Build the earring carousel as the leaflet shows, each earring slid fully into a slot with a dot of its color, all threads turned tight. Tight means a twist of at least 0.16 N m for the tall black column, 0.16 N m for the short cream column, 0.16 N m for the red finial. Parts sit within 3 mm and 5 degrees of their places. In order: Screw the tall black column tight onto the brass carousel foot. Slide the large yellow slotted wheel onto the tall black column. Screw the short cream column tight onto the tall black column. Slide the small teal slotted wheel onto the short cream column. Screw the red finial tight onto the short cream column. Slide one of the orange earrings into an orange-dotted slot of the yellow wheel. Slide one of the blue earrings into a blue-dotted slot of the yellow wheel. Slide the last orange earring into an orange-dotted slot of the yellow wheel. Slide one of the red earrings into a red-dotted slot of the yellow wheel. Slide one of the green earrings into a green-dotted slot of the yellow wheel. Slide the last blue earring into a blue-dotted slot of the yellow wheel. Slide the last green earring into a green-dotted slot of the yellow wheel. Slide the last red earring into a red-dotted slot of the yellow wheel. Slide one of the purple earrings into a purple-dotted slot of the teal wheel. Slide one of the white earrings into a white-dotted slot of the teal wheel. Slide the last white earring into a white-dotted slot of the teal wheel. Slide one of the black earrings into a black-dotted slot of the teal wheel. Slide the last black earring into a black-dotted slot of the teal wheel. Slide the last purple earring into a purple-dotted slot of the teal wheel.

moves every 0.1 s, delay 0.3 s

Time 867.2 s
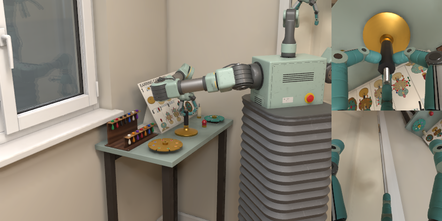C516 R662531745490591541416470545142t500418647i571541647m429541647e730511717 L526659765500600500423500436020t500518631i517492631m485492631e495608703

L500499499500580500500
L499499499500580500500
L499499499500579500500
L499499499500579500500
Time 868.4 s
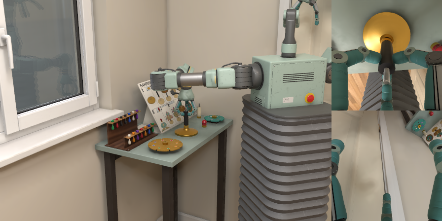C516 R663531745490591541416470545142t500418647i571541647m429541647e730511717 L526660765501600500533500594020t500518631i517491631m484492631e493597703

L500499501500579500500
L500499501500579500500
L500499501500580500500
L501499501501580500500
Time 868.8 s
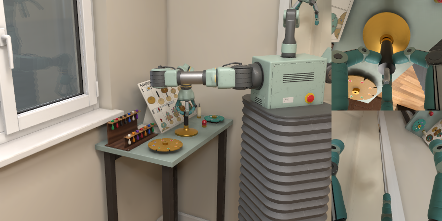C516 R663531745490591541416470545142t500418647i571541647m429541647e730511718 L526660765500600500593500536020t500518631i517491631m484492631e493594703

L501499501501580500500
L501499501500580500500
L501499500500570500500t500489492i487511488m513507491
L502499500500550500500
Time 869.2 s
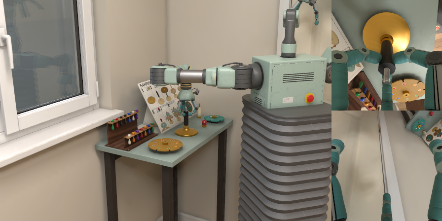C516 R662531745490591541416470545142t500418647i571541647m429541647e730511718 L525660765500600500588500452020t500518631i517492631m484492631e493591704

L502499500500531500500
L502499500500520500500
L502499500500515500500
L502499500500514500500
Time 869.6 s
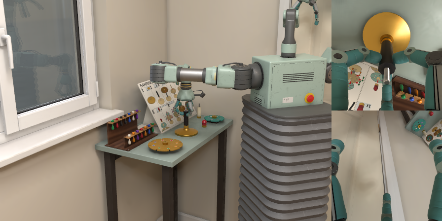C516 R662531745490591541416470545142t500418647i571541647m429541647e730511717 L525660765500600500535500406020t500519631i517492631m484492631e493589704

L502499499500513500500
L502499499500514500500
L502499500500514500500e501494503
L502499500500514500500e502483505
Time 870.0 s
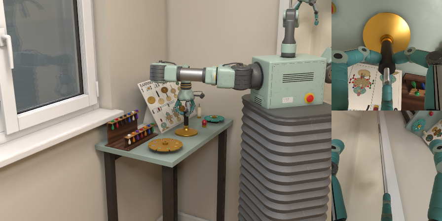C516 R662531745490591541416470545142t500418647i571541647m429541647e730511717 L525660765500600500518500402020t500519631i517492631m484492631e493589704

L503499500500514500500e505468510
L503499499500513500500e509453513
L502497499500509500500e509456511
L501495499500505500500
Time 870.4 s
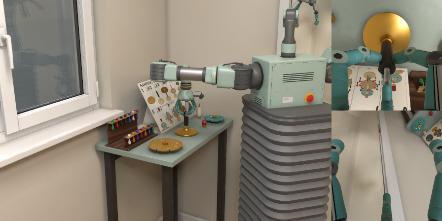C516 R662531745490591541416470545142t500418647i571541647m429541647e731510718 L525660765500600500503500400020t500519631i517492631m484492631e494584705

hold
hold
hold
hold
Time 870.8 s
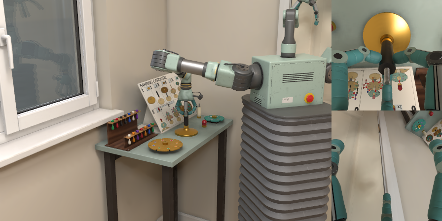C516 R662531745490591541416470545142t500418647i571541647m429541647e730511717 L525660766500600499493499400020t500519631i517492631m484492631e496574708

hold
hold
L502497499t500493496i492506495m507504496
L502497499500495500500t500499500i499501500m501500500
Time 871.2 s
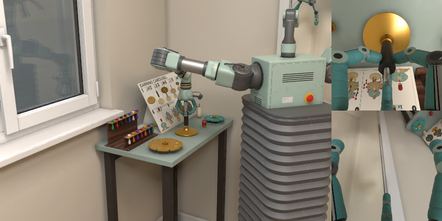C516 R662531745490591541416470545142t500418647i571541647m429541647e730510717 L525660766500600500493500400020t500519631i517492631m485492631e496574708

L502498499500476500500t500501500i501499500m499499500e498509499
L502500499500454500500t500503500i502499500m498499500
L502500499500436501500t500504499i503498499m497499499
L501500499500428501500m498499499
L501500499500425500500
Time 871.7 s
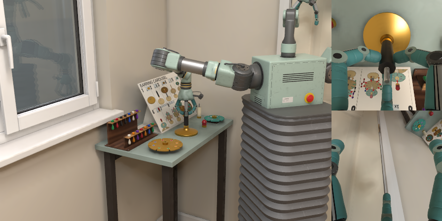C516 R662531744490591541416470545142t500418647i571541647m429541647e730510717 L526659766500600500512500401024t500521632i518492632m483491632e495575707

L501499499500424500500
L501499498500423500500m499499500e499507499
L501498499500423500500
L501499499500423500500m499500501
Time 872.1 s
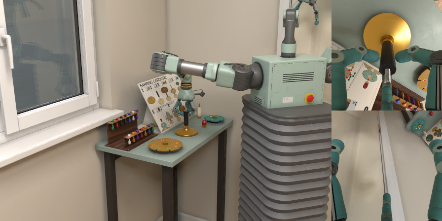C516 R662531745490591541416470545142t500418647i571541647m429541647e730510717 L526660766500600500579500439029t500524631i521490631m481490631e495579706

L501499499500424500500t500500501i500499501m499499501
L501499499500424500500i500498501m499499501
L501498499500424500500m499499501
L501498499500423500500
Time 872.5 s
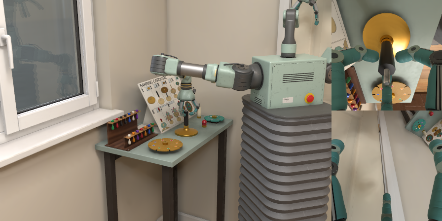C516 R662531745490591541416470545142t500418647i571541647m429541647e730511717 L526660765500600500598500518030t500524631i521490631m480489632e494581706

L501498499500423500500e499507499
L501499499500423500500
L501499499500423501500
L501499499500423501500
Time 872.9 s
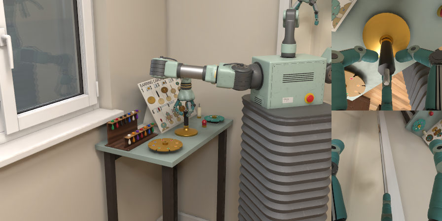C516 R662531745490591541416470545142t500418647i571541647m429541647e730511717 L526660765501600500553500585031t500524632i521488632m479488632e494585705

L501499499500424500500
L501498500500424500500
L501498500500424500500e500507501
L501498500500423500500
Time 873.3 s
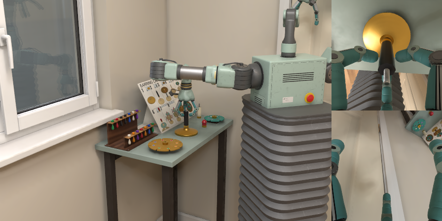C516 R662531745490591541416470545142t500418647i571541647m429541647e730510718 L526660765500600500472500596031t500524632i521488632m479488632e493587704

L501498500500423500500
L501499499500423500500
L501499499500423500500
L501499499500424500500e500506501
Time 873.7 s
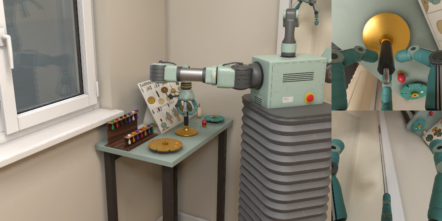C516 R662531745490591541416470545142t500418647i571541647m429541647e730510718 L526660766500600500410500544031t500524632i521488632m479488632e493590704

L501499499500424500500
L501498499500424500500
L501498499500426500500
L501498499500440500500
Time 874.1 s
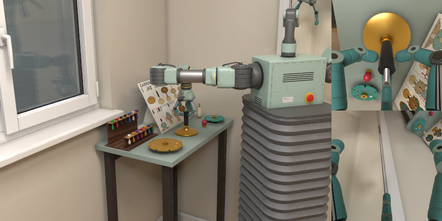C516 R662531745490591541416470545142t500418647i571541647m429541647e730511718 L526660765500600500407500463031t500524632i521488632m479488632e493592704

L501499499500456500500
L501499499500470500500
L501499499500476500500
L501498499500478500500
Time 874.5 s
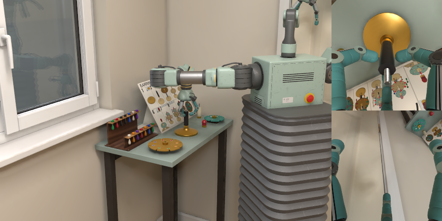C516 R662531745490591541416470545142t500418647i571541647m429541647e730511717 L526660765500600500453500412031t500524632i521488632m479488632e493595703

L501498500500479500500
L501498500500480500500e502518501
L501499500500479500500e504534500
L501499499500478500500e507547501
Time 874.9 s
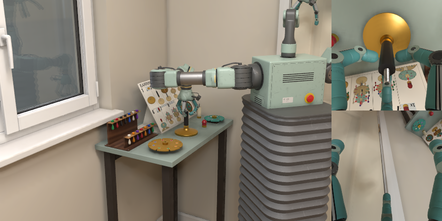C516 R662531745490591541416470545142t500418647i571541647m429541647e730511717 L526660765500600500477500403031t500524632i521488632m479488632e493596703

L501499499500477500500e509550501
L501499498500477500500e511548502
L501498499500476501500e512543504
L501498499500476501500
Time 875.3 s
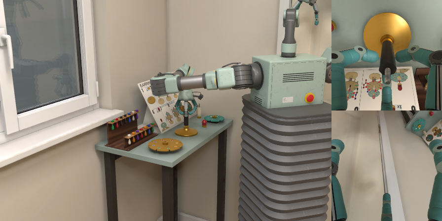C516 R662531745490591541416470545142t500418647i571541647m429541647e730510718 L526660766500600500501500400031t500524632i521488632m479488632e495608703

L501498499500479500500
L501498499500486500500
L501499499
hold
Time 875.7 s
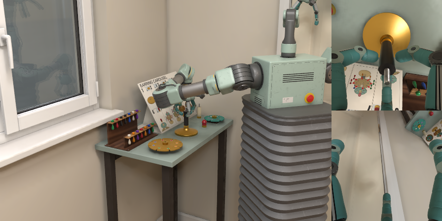C516 R662531745490591541416470545142t500418647i571541647m429541647e730511717 L526660765500600500526500403031t500524632i521488632m479488632e498620704

hold
hold
L501498500501501500500t500495500i495503500m504502500
L501498500501502500500i492505500
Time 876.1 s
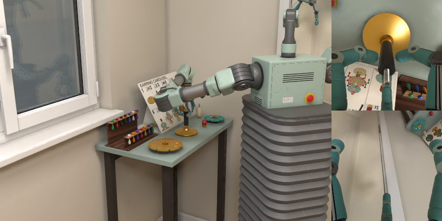C516 R662531745490591541416470545142t500418647i571541647m429541647e730511717 L526660765500600499532499405031t500524632i521488632m479488632e499622704

L501498499500503500500i496502500m504502500
L501498499500505500500t500501500i496502500m504502500
L500499499500509500500t500500499i498501498m502501498
L500499499500518500500t500495497i492505495m508504495
L501499499500537500500t500492496i488507492m511506492
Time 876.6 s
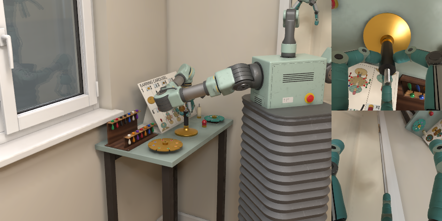C516 R662531745490591541416470545142t500418647i571541647m429541647e730511717 L526660765500600500529500404023t500520633i516490633m482490633e499622704

L501498499500556500500
L501498499500570500500m510505494
L500498499500577500500i490507493
L500498499501579500500t500493496i489507492m511505493
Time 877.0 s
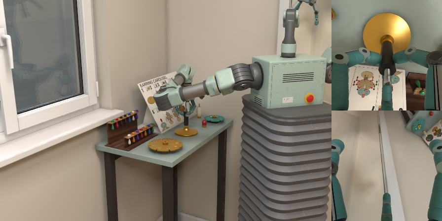C516 R662531745490591541416470545142t500418647i571541647m429541647e730511717 L526660766500600500498500400020t500519632i515491632m484492632e498619704

L500498499501580500500t500492495i488508491m512506492
L500498499501580500500t500491495i486509490m514506491
L500498499500580500500t500490494i485510489m514507490
L500498500500580500500
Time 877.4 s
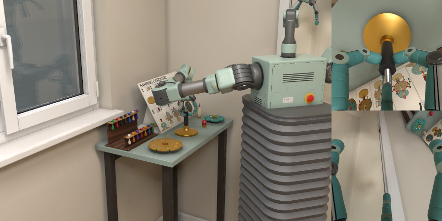C516 R663531745490591541416470545142t500418647i571541647m429541647e730511717 L526660765500600500424500435020t500519631i515491632m484491632e496613703

L500498500500579500500
L500498500501579500500
L500498500501580500500
L501498500501580500500
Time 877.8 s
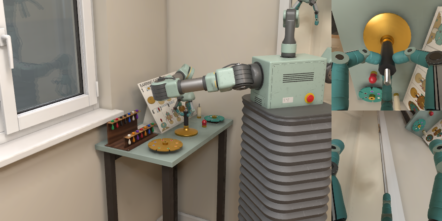C516 R662531745490591541416470545142t500418647i571541647m429541647e730511717 L526660765500600499401500517020t500519631i515491632m484491631e495608703

L501498500500580500500
L501498500500580500500
L501498500500580500500
L501498500501580500500
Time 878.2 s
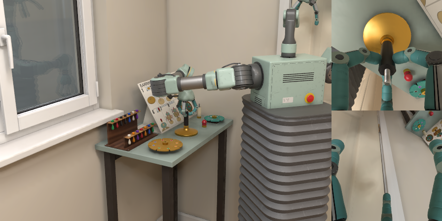C516 R662531745490591541416470545142t500418647i571541647m429541647e730511718 L526660765500600500449500586020t500519631i515491632m484491632e494603703

L501498500501580500500
L501498500500580500500m515506490
L502498500500580500500
L502498500500580500500
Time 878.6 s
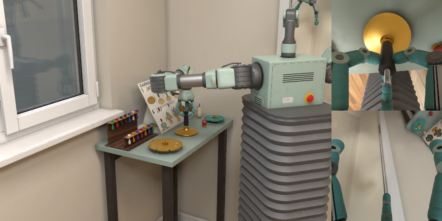C516 R662531745490591541416470545142t500418647i571541647m429541647e730511718 L525660765500600500533500594020t500519631i515491632m484491631e493600703

L502498500500580500500
L502498500500580500500
L502498499500580500500
L502498499500580500500
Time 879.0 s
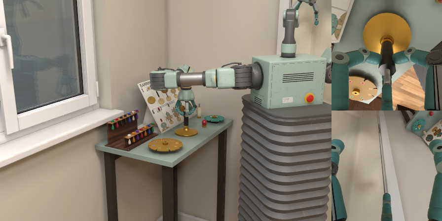C516 R662531745490591541416470545142t500418647i571541647m429541647e730511718 L525660765500600500593500536020t500519631i515491632m484491632e493596703

L501498499500580500500
L501498499500580500500
L501498499500577500500
L501498499500560500500
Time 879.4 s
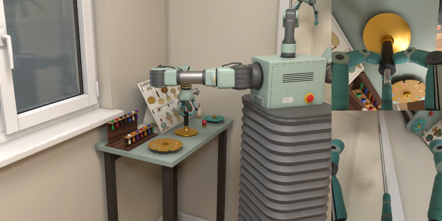C516 R662531745490591541416470545142t500418647i571541647m429541647e730511717 L526660765500600500587500451020t500519631i515491632m484491632e493593703

L501498499500541500500
L501498499500524500500t500492495i487509490m513504493
L501498499500517501500t500494496i490508492m510503495
L501498499500514501500
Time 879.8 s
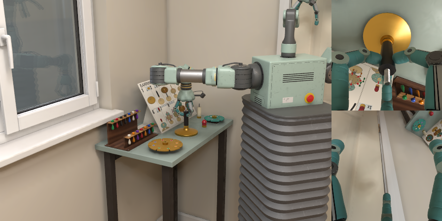C516 R662531745490591541416470545142t500418647i571541647m429541647e730511717 L526660765500600500534500406020t500519631i515491632m484491632e493591704

L501498499500514501500
L501498499500513500500
L501498499500513500500e501493502
L502499500500514500500e502482505
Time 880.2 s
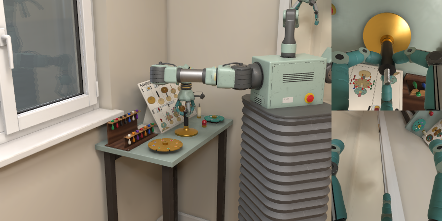C516 R662531745490591541416470545142t500418647i571541647m429541647e730511717 L526660765500600500517500401020t500519631i515491632m484491632e493591704

L502499500500514500500e505466511
L503499500500514500500e509450515
L501498499500512500500t500493496i489507492m511503494e511448515
Lt500492495i488508491m512504493
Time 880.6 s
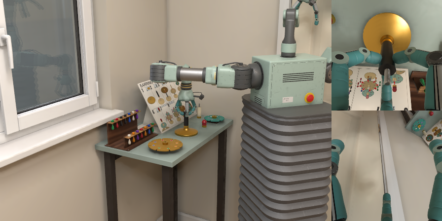C516 R662531745490591541416470545142t500418647i571541647m429541647e730510718 L526660766500600500502500400020t500519631i515491632m484491632e494586705

L500498498t500491495i486509490m514505492e506478506
Lt500493496i489507492m510503494
Li490507493m510503495
hold
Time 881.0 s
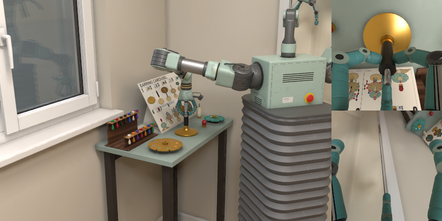C516 R662531745490591541416470545142t500418647i571541647m429541647e730510718 L526660766500600500491500400020t500519631i515491632m484491632e496573708

hold
L501498499500499500500t500495497i491506494m508503496
L501498499500495500500t500498499i496503498m504501499e499508501
L501498499500476500500t500501500i501500500m499500500e497511498
L501498499500455500500t500502500i501499500m498499500
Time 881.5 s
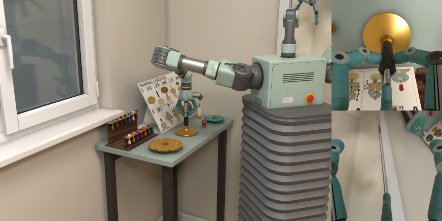C516 R662531745490591541416470545142t500418647i571541647m429541647e730511717 L526660765500600500491500400020t500519631i515491632m484491632e497572708

L501499499500436500500t500503500i502498500m497499500e496518497
L501499499500428500500t500504500i502498500m497499500
L500499499500424500500t500503500
L500498499500424500500t500501500i503498500m498499500
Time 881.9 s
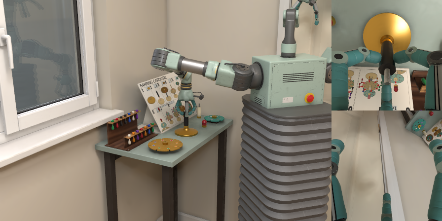C516 R662531745490591541416470545142t500418647i571541647m429541647e730510718 L526660765500600500519500402024t500521631i517491632m483489632e496576707

L501498499500423500500
L501498499500423500500t500500501i502499500
L501499499500423500500
L501499499500424500500m499500500
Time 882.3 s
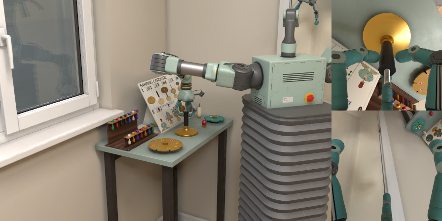C516 R662531745490591541416470545142t500418647i571541647m429541647e730510718 L526660765500600500584500446030t500524632i519489632m480488632e494580706

L501499499500424500500i501500500
L501498499500424500500
L501498499500423500500
L501498499500423500500
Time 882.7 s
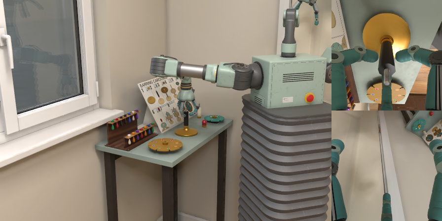C516 R662531745490591541416470545142t500418647i571541647m429541647e730510718 L526660765500600500596500527032t500524632i521488632m479488632e494584705

L501499499500423500500e500505500
L501499499500424500500
L501499499500424500500
L501498500500424500500
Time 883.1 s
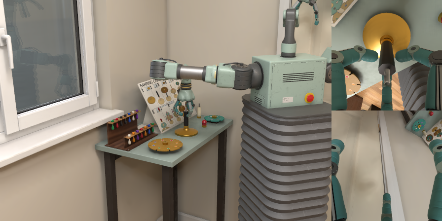C516 R662531745490591541416470545142t500418647i571541647m429541647e730510718 L526660765501600500545500589032t500524632i521488633m479488633e493587704

L501498500500423500500
L501498500500423500500
L501499499499423500500
L501499499499423500500
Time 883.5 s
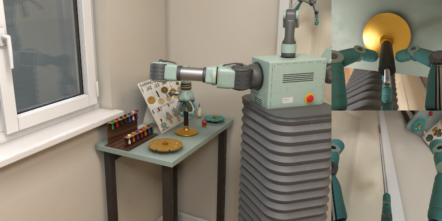C516 R662531745490591541416470545142t500418647i571541647m429541647e730511717 L526660765500600501464500593032t500524632i521488633m479488633e493589704

L501499499500423500500
L501498499500423500500e500507500
L502499499500424500500
L501499499500424500500
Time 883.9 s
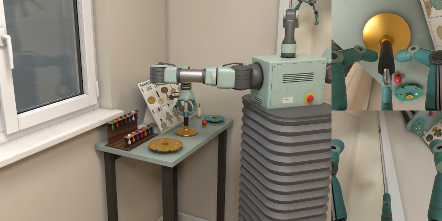C516 R662531745490591541416470545142t500418647i571541647m429541647e730511717 L526660765500600500407500536032t500524632i521488633m479488633e493592704

L501499499500424500500
L501499499500425500500
L501498499500433500500
L501498499500443500500
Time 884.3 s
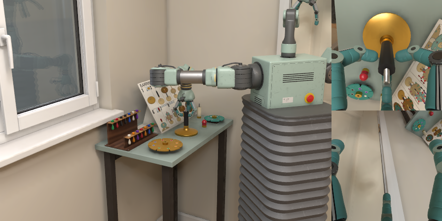C516 R662531745490591541416470545142t500418647i571541647m429541647e730511718 L526660765500600500411500455032t500524632i521488633m479488633e493595703

L501498500500451500500
L502499500500459500500e502521500
L502498500500467500500e505533502
L501499499500473500500e508545502
